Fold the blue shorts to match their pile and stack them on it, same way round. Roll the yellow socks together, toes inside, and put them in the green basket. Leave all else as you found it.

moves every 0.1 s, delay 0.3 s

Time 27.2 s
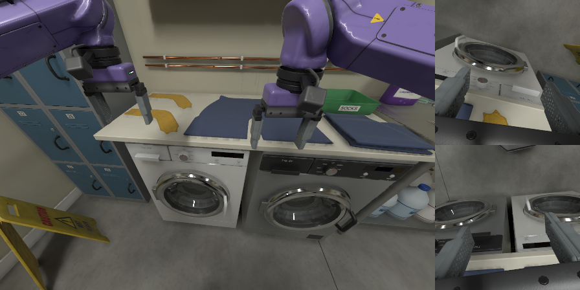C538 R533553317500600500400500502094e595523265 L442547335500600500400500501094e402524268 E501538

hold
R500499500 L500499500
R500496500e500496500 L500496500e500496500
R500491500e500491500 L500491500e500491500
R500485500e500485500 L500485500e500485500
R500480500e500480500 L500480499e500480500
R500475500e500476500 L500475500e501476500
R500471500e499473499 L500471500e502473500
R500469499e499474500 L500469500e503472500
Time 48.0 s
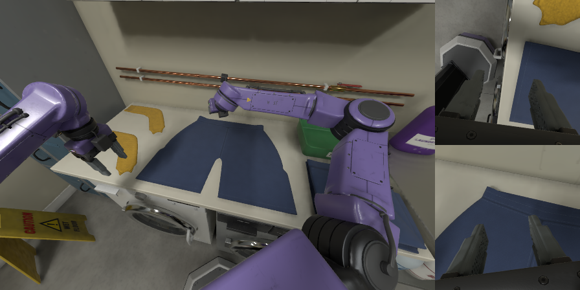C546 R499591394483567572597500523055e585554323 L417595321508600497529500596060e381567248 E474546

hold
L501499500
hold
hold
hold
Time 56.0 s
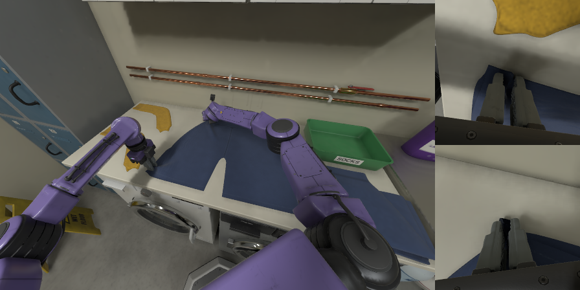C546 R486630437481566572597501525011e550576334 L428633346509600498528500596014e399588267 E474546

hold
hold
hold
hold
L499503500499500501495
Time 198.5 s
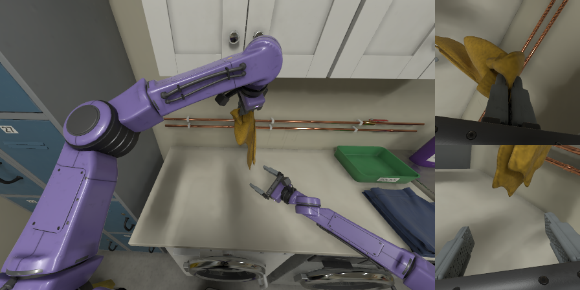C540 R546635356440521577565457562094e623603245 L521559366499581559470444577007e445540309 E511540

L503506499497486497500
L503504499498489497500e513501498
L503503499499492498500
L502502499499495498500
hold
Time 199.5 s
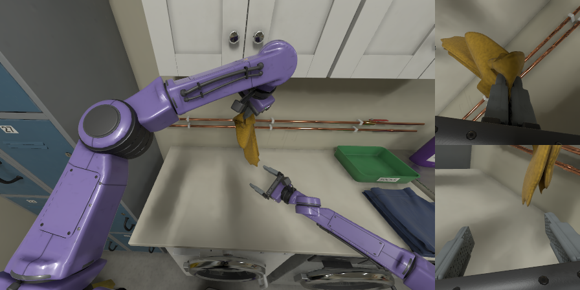C540 R546635356440521577565457563094e624603245 L524562366490584553446450568007e454538306 E511540

hold
hold
hold
hold
hold
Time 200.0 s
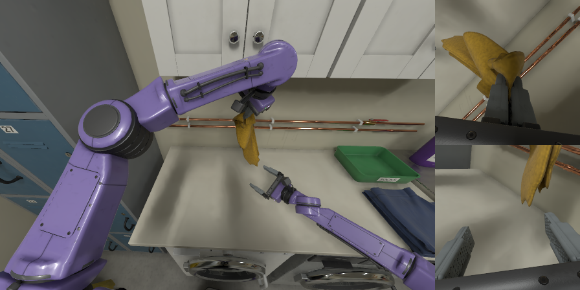C540 R546635356440521577565457563094e624603245 L524562366490584553446450568007e454538306 E511540

hold
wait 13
L499503499
L499506497
L498511495
L498515494
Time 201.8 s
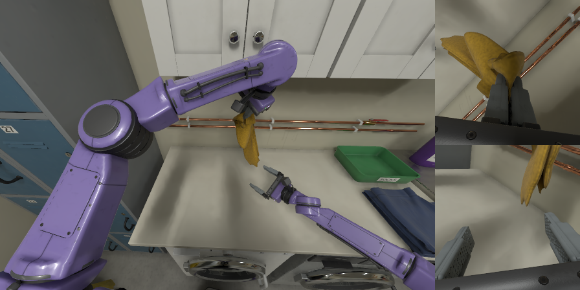C540 R546635356440521577565457563094e624603245 L524562366490584553446450568007e454538306 E511540

L498517493
L498518492
L498517492e491504504
L498517492e492505505
L498517492e493505504
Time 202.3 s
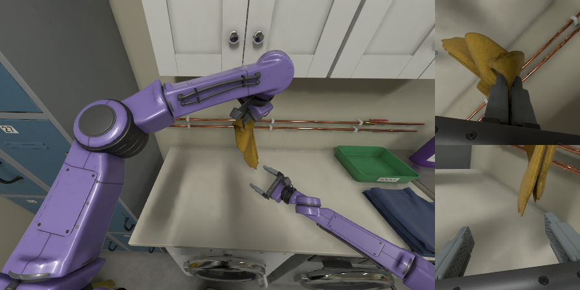C540 R546635356440521577565457563094e624603245 L523568364490584554446450568007e451539307 E511540

L499515492e496503503
L504511489
L508506487
L512503485
L512502484
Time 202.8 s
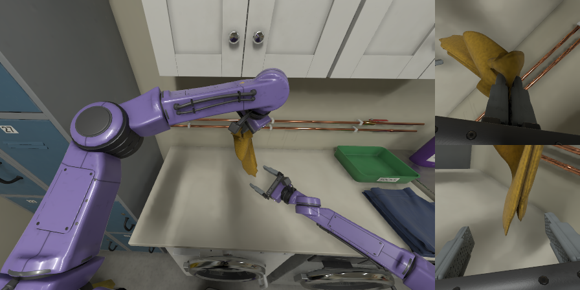C540 R546635356440521577565457563094e624603245 L522575361490584554446450568007e448540309 E511540

L512502484
L512502485
L512503485
L511502486e509499498
L510502488
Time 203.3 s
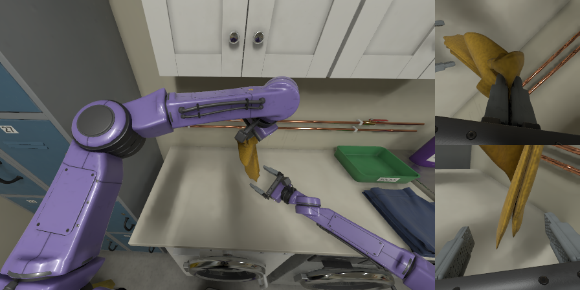C540 R546635356440521577565457563094e623603245 L527577354490584553446450568007e451538307 E511540

L507502490
L504501494
hold
hold
hold
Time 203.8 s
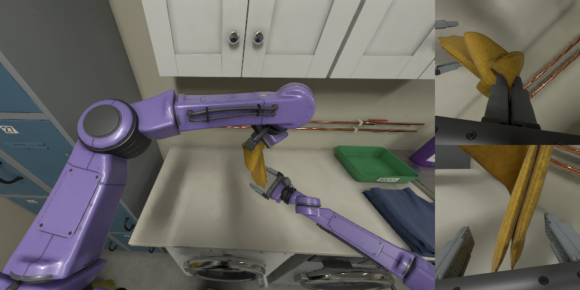C540 R546635356440521577565457563094e623603245 L531578348490584553446450568007e454538306 E511540

hold
hold
hold
hold
hold
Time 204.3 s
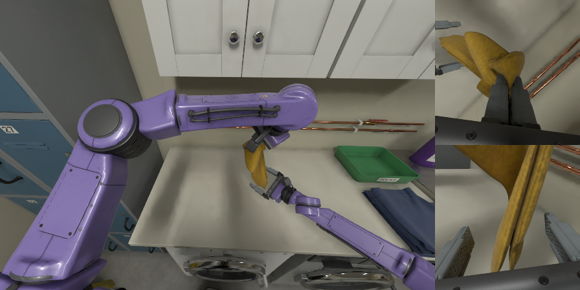C540 R546635356440521577565457563094e623603245 L532578348490584553446450568007e454538306 E511540

hold
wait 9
R500500500500500500495
hold
R500500500500500500495
hold
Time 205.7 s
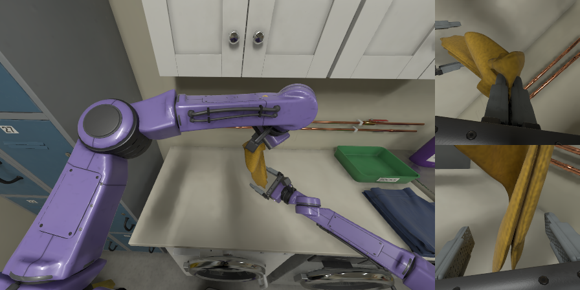C540 R546635356440521577565457563088e623603245 L532578348490584553446450568007e454538306 E511540

R500500500500500500495
hold
R500500500500500500495
hold
R500500500500500500495
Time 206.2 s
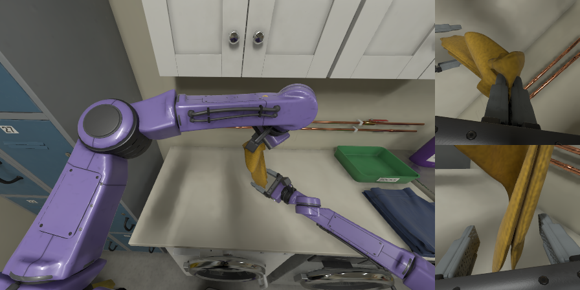C540 R546635356440521577565457563078e623603245 L532578348490584553446450568007e454538306 E511540

hold
R500500500500500500495
hold
R500500500500500500495
hold
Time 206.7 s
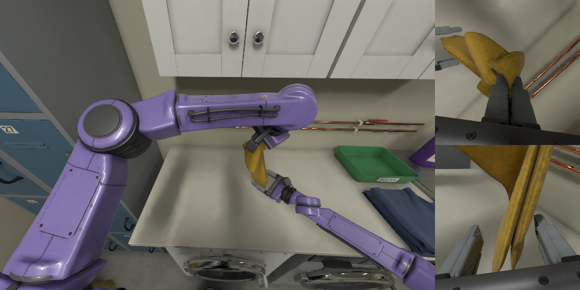C540 R546635356440521577565457563063e623603245 L532578348490584553446450568007e454538306 E511540

R499499499500500500495
hold
R500500500500500500495
R500500500
R500500500500500500495
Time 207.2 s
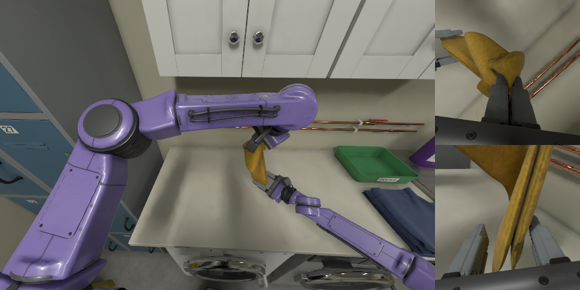C540 R546635356440521577565457563053e623603245 L532578348490584553446450568007e454538306 E511540

hold
R500500500500500500495
hold
R500500500500500500495
hold
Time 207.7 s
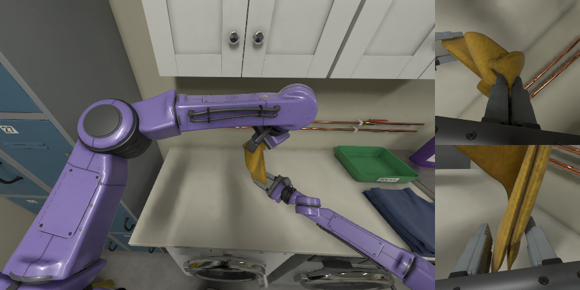C540 R546635355440521577565457563038e623603245 L532578348490584553446450568007e454538306 E511540

R500500500500500500495
hold
R500500500500500500495
hold
R500500500500500500495
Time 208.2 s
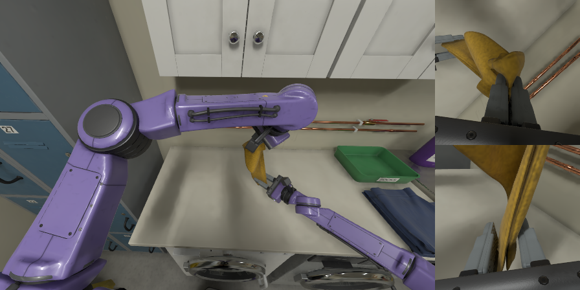C540 R546635356440521577565457563028e623603245 L532578348490584553446450568007e454538306 E511540

hold
R500500500500500500495
hold
R500500500500500500496
hold
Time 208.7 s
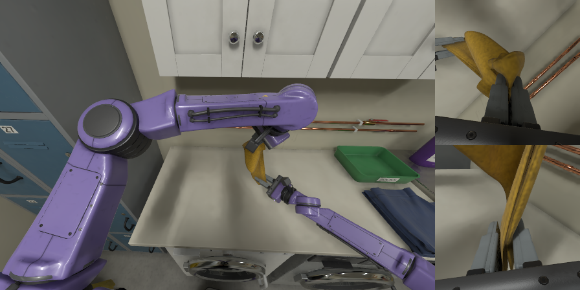C540 R546635356440521577565457563013e623603245 L532578348490584553446450568007e454538306 E511540

R500500500500500500497
hold
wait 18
R500500500499500501500 L498501498501503500500
R500500500498501503500 L495502496502507500500
R500500500497501505500 L491504492504512500500
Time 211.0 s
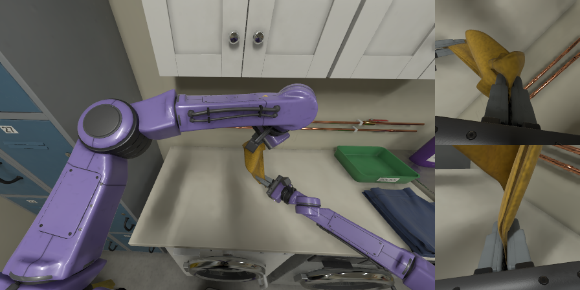C540 R546635356440521577565457563008e623603245 L532578348490584553446450568007e454538306 E511540

R499500499495502506500 L488505490505515500500
R499499500494502507500 L486507488505517501500e467509509
R499499500494502507500 L486507488505518501500e467512509
R500500500493502509500 L487508489505518501500e468514508
R500500500492503510500 L489508490505517501500e470513506
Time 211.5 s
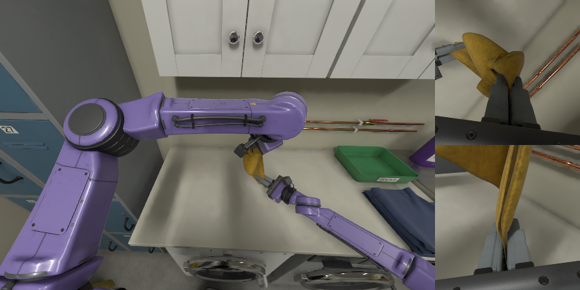C540 R546635355440521577569465563008e624603245 L528580344499581559459446574007e444539308 E511540

R500500500490504512500 L490509490504516501500e473515506
R500500500489504513500 L491509490504515501500
R500500500489504514500 L491509491504515501500
R500500500489504515500 L492510491504515501500
R500500500489504515500 L492510491504515501500
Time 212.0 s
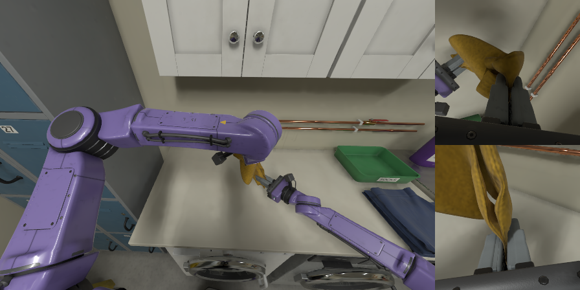C540 R546635356440521577575482563008e624603245 L523583340513577563478440577007e433544311 E511540

R500500500488504515500 L492510491504515501500
R500500500488504515500 L493509492504514501500e478519502
R500500500488504515500 L495509494503513500500
R500500500488504515500 L496509495503511500500
R500500500488504515500 L497509496503511501500
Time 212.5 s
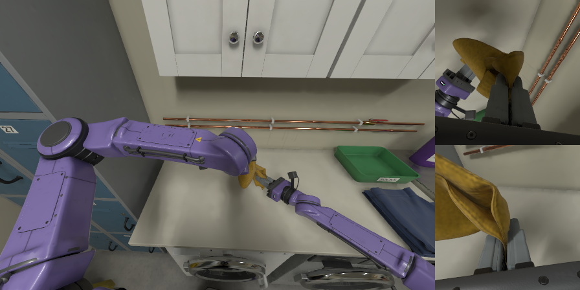C540 R546635356440521577580514558008e623603245 L519588336528572563499435576007e421552313 E511540

R500500500488504515500 L497508496504511501500
R500500500489504515500 L497508496503511501500
R500499500489504514500 L497508496503511500500
R500500500489504514500 L497508496503511500500
R500500500488504514500 L497508496503510500500
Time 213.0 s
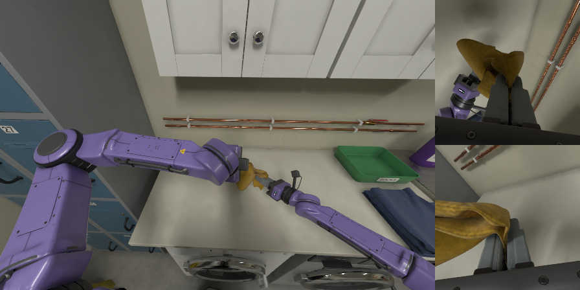C540 R546635355440521577577540549008e623603245 L518592334538570561511431572007e415558313 E511540

R500500500488504515500 L497509496503510501500e486516497
R500500500488504515500 L497509496503510501500
R500500500488504515500 L497509496503511501500
R500500500488504515500 L498508497503510500500
R500499500488504515500 L499508497503509500500
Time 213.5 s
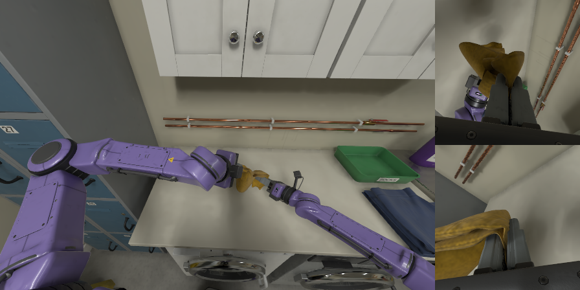C540 R546635356440521577567566534008e623603245 L516596332548567557523428566007e407565311 E511540

R500500500489504515500 L500507498502508500500
R500500500489504515500 L500508498502507501500
R500500500488504514500 L500508499502507501500
R500500500488504514500 L500508499502507500500
R500500500488504514500 L500508498502508500500
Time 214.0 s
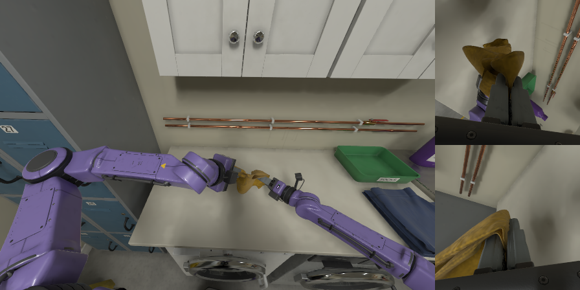C540 R546635356440520577550585517008e624603245 L516599331555565552532426559007e402569309 E511540

R500500499488504515500 L500508498502508500500
R500500500488504515500 L500508498503508500500
R500500500489504515500 L500508498503507500500
R500500500489504515500 L500507498502507500500
R500500500489504514500 L499507498502507501500
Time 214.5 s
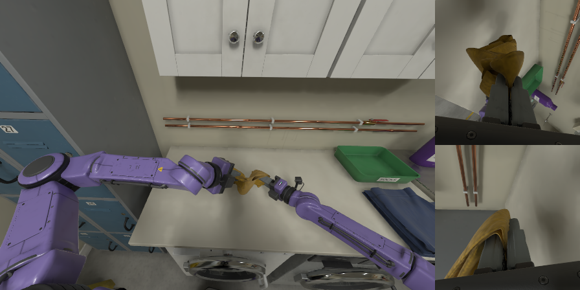C540 R546635355440521577530595497008e624603245 L516603330560564548539424552007e399573307 E511540

R500500500490503512500 L500506499502507501500
R500500500492503509500 L500505499502505500500
L500503500501503500500
R500500500498501503500e500500499
Le500504500
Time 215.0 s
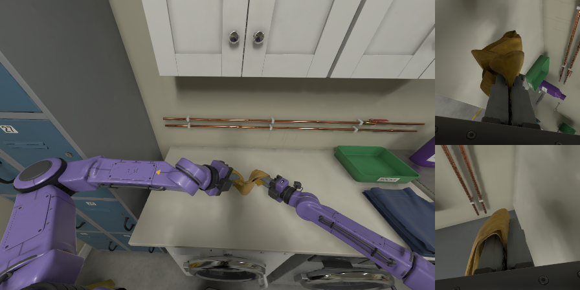C540 R546635356440521577511598482008e624603245 L516606330564563544544423546007e397575306 E511540

hold
hold
hold
hold
hold
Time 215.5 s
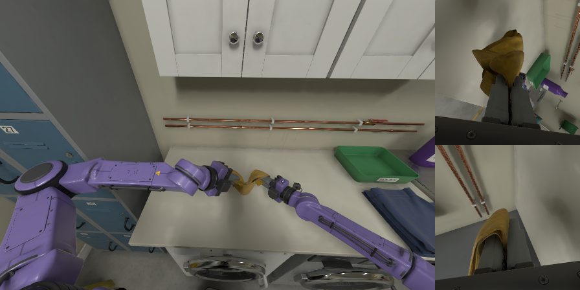C540 R546635356440521577507598480008e623604245 L516607330565563543545423545007e396576306 E511540

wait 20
L501499497
L502497494
L504496490
L504495488
L505494487
L505493487
L506493486
L505494486499500500500
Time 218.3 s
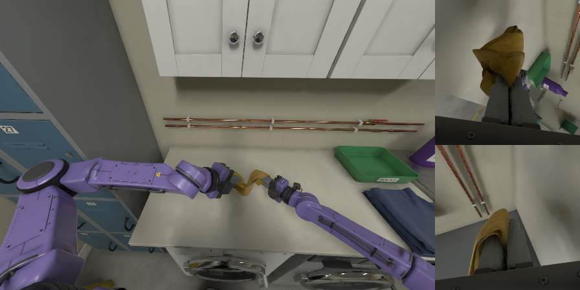C540 R546635356440521577507598480008e623604245 L517606327565563543545423545007e397576306 E511540

L505494486
L505494487
L505495488
L504495491
L502497494
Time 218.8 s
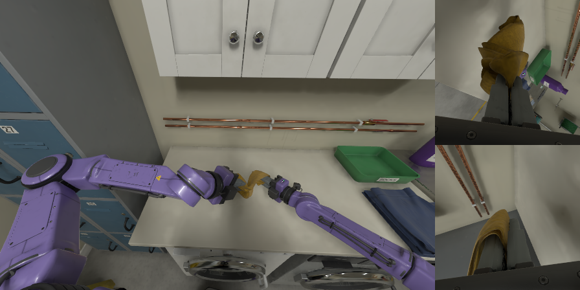C540 R546635356440521577507598480008e623604245 L519603321565563543545423546007e400573308 E511540

hold
hold
hold
hold
hold
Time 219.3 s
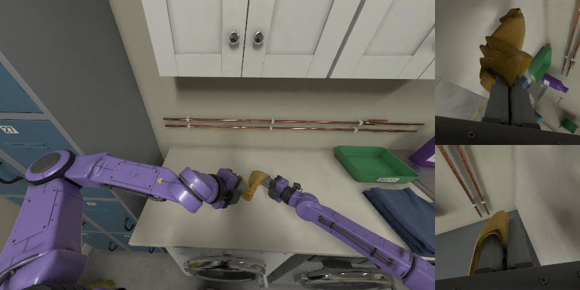C540 R546635356440521577507598480008e623604245 L521601317565563543545423546007e403571309 E511540

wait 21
R500500500498501502500
R500500500495501505500 L501500500
R500500500492502510500e502491504 L501501500
R500500500490504513500e503488506 L502501501500501499500
R501500501488504515500 L502501501
R501501501487504515500e500497501 L502501501
R501501500487504515500 L502501500
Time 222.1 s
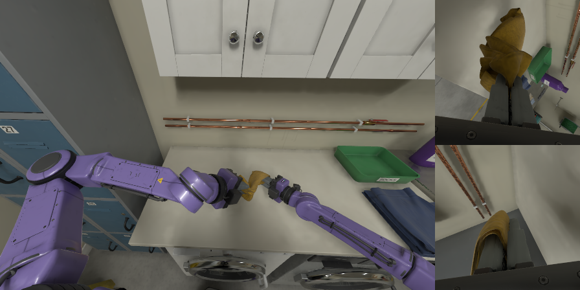C540 R546635355440520577498596473008e624602246 L521601318565563543545423546007e403571310 E511540

R501500500488504515500 L502502500
R500500500488504515500e498505498 L502502501
R500500500488504515500 L502502501
R500500501488504515500 L502501501
R500500500488504515500 L502501500
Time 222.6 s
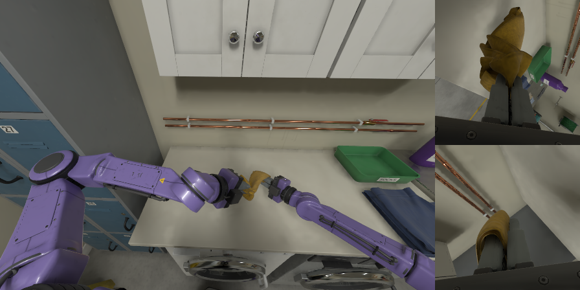C540 R546635355440521577476587457008e624601246 L522602318565562542544423545007e403572310 E511540

R500500501488504515500e499502499 L502501501
R500500500488504515500 L502501501
R500500500488504515500 L502501501
R500500500488504515500 L502502501
R500500500488504515500
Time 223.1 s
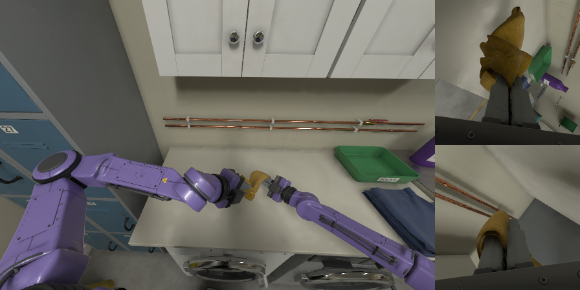C540 R546635356440521577453568444008e624602245 L523603319565563542544423546007e405572311 E511540

R500500501488504515500 L502502501
R500500500488504515500 L502502501
R500500500488504515500 L502502501
R500501500488504515500 L502502501
R500500501488504515500 L502501501
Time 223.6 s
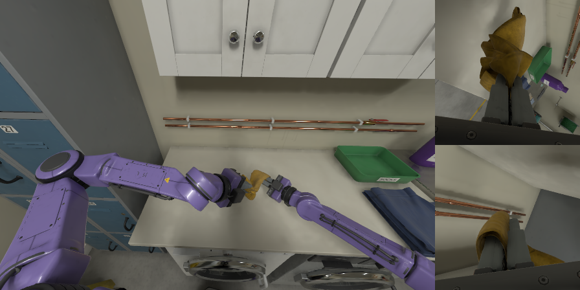C540 R546635356440521577437547438008e624602245 L524604320565562543544423545007e405573311 E511540

R499500501488504515500 L502501501
R500500500488504515500 L502501501
R500500500488504515500 L502502500
R500500500488504515500 L502502500
R500500501490504512500 L502501500
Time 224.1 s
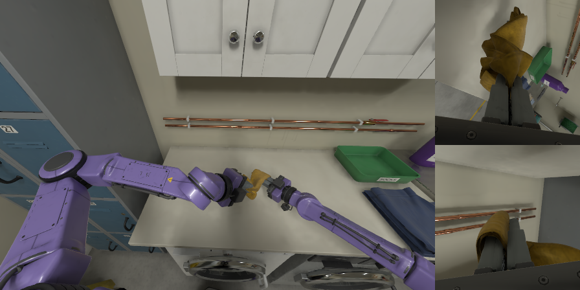C540 R546635356440521577425517436008e624603245 L525605321565563543544423545007e407573312 E511540

R500500501492503509500 L501501500
R500499501496502505500
R500500500498500503500
L500499499
hold
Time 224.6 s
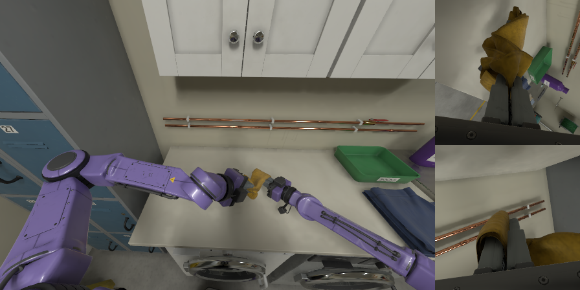C540 R546635356440522577420495440008e624601246 L526605321565562543544423545007e407574312 E511540

hold
hold
hold
hold
hold
hold
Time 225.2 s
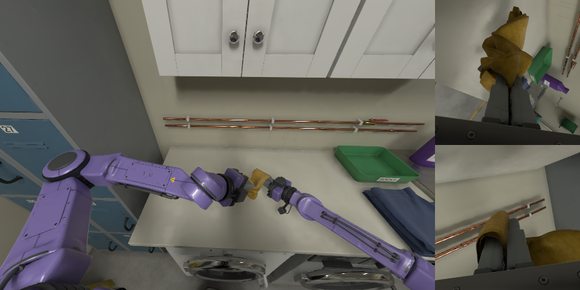C540 R546635355440521577421493439008e624604245 L526605321565562543544423545007e407574312 E511540

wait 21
R499500501498501503500 L500500500
R499500501495502506500
R499500501492503510500 L501501500
R500499500490504513500 L501501500
R500500500488504514500 L502502500
R500500500488504515500 L502501501
R500499501488504515500 L502501501
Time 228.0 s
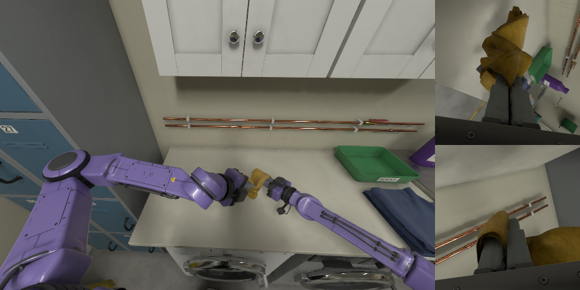C540 R546635356440521577420483442008e624603245 L526606321565562543544423545007e408574312 E511540

R500500501488504516500 L502501501
R500499501487504516500 L502502500
R500500500487504516500 L502502500
R500500500488504515500 L502502500
R500500500488504515500 L501501501
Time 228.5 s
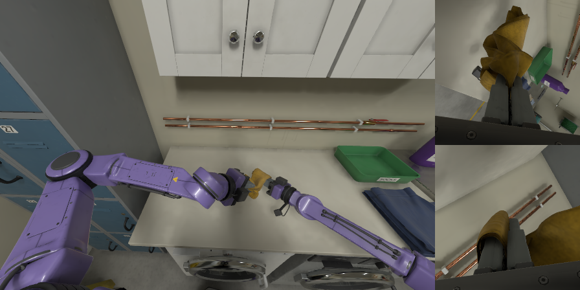C540 R546635356440521577423458452008e624602246 L527606322565562543544423545007e409574313 E511540

R500500501488504516500 L501501501
R500500501487505516500 L502501501
R500501501487505516500 L502502501
R500500501488504515500 L502502501
R500500500488504516500 L502502501
